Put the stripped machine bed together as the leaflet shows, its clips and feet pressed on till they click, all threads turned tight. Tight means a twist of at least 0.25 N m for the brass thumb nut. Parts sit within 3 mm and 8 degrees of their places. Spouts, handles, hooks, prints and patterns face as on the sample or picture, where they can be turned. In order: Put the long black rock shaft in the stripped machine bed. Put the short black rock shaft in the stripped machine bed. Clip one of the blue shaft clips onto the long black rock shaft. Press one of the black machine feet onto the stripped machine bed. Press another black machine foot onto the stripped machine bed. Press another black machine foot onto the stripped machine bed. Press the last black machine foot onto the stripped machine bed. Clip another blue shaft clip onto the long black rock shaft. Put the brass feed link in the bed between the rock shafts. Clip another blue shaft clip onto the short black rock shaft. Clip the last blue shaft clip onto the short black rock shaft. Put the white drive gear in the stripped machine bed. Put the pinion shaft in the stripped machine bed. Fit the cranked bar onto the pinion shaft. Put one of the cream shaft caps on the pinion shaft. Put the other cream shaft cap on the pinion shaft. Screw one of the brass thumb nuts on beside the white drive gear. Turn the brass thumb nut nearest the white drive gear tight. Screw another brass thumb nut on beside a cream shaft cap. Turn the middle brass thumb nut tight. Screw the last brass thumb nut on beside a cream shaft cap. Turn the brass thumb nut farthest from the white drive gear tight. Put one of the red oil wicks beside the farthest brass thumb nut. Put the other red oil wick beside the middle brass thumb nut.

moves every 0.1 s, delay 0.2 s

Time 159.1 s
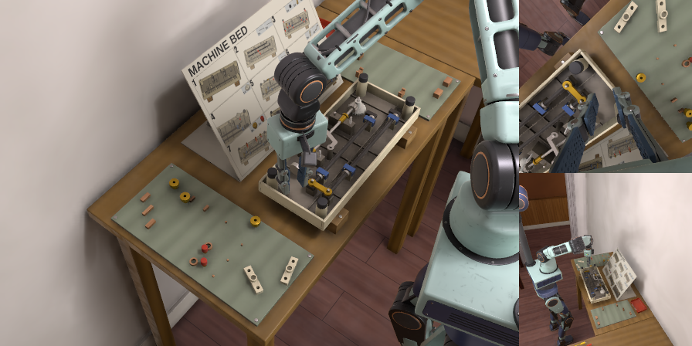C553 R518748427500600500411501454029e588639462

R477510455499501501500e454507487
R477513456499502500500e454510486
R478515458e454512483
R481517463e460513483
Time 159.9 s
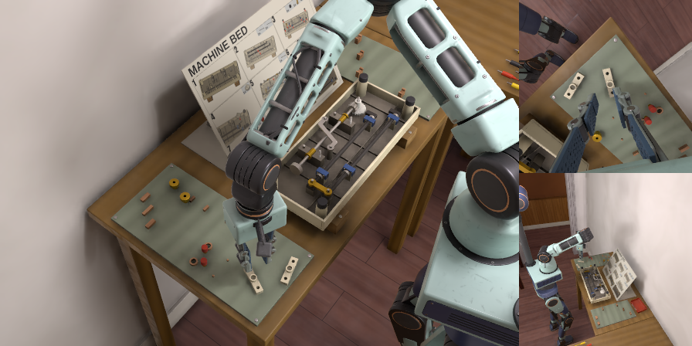C553 R500760391501600500410501457029e549646449

hold
hold
hold
hold
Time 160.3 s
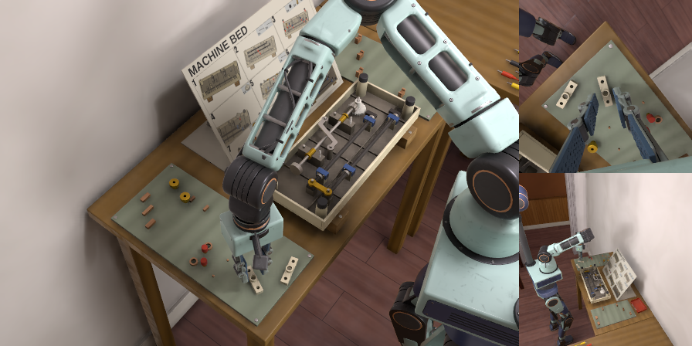C553 R499764389500600500410500457029e545648448

R500504500500501500500
R500509500
R500513500
R500514501
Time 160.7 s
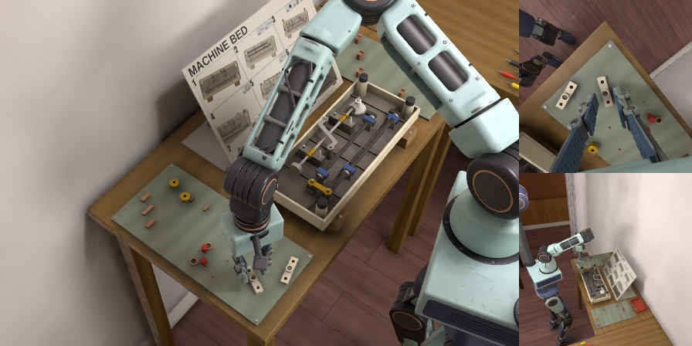C553 R499765389500600500409500458029e545649448

R500511500
R500507500
hold
hold
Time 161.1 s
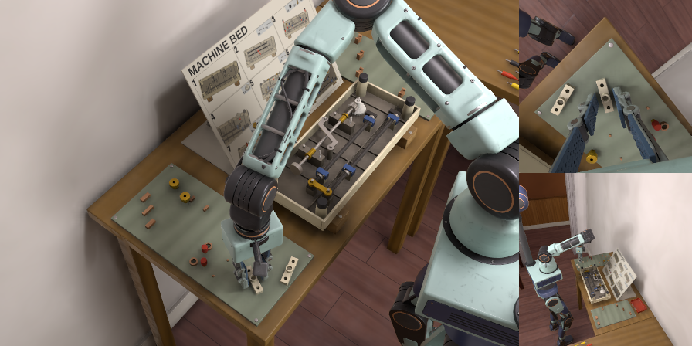C553 R499770389500600500409500458029e543652448

hold
R500500500500500500471
hold
hold
hold
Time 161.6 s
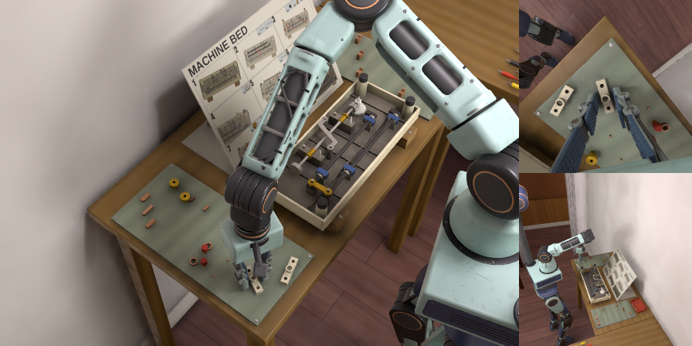C553 R499770389500600500409500458024e543652448

hold
hold
hold
hold
